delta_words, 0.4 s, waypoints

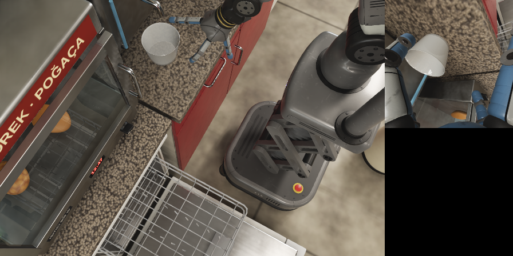R 17 824 539, -45 89 10, -31 -6 -95, 113, tips 0 -63 123, 96 0 109, 0 63 123, -96 0 109. Camera 1862, 0 95 33, 100 0 0

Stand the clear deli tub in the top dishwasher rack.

R left 2 down 13 away 14 cw 2 tipright 1 open 1i501500499m500499500r499500499
